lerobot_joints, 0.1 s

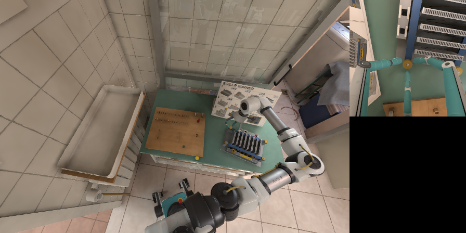R joints 69 97 -65 90 -87 87 63, 412 -595 72, -1 0 -100, -36 93 0, 33, tips 0 -23 199, 19 11 199, -20 11 199. Torso joints 241. Base. Camera 162 -36 987, 47 -18 -86, -36 -93 -1
{"j1.pos": 69.3, "j2.pos": 96.7, "j3.pos": -64.7, "j4.pos": 90.3, "j5.pos": -87.1, "j6.pos": 86.8, "j7.pos": 62.9, "grip.pos": 19, "thumb_x.pos": 0.0, "thumb_y.pos": -22.9, "thumb_z.pos": 199.4, "index_x.pos": 19.5, "index_y.pos": 11.3, "index_z.pos": 199.2, "middle_x.pos": -19.9, "middle_y.pos": 11.4, "middle_z.pos": 199.1, "t1.pos": 240.8, "forward.pos": 0.0, "left.pos": 0.0, "turn_left.pos": 0.0}

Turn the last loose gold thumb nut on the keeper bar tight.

{"j1.pos": 68.7, "j2.pos": 96.6, "j3.pos": -65.3, "j4.pos": 90.4, "j5.pos": -87.1, "j6.pos": 85.6, "j7.pos": 62.7, "grip.pos": 19, "thumb_x.pos": 0.0, "thumb_y.pos": -22.4, "thumb_z.pos": 199.5, "index_x.pos": 20.3, "index_y.pos": 11.6, "index_z.pos": 199.0, "middle_x.pos": -20.1, "middle_y.pos": 11.4, "middle_z.pos": 199.0, "t1.pos": 240.8, "forward.pos": 0.1, "left.pos": 0.0, "turn_left.pos": 0.0}
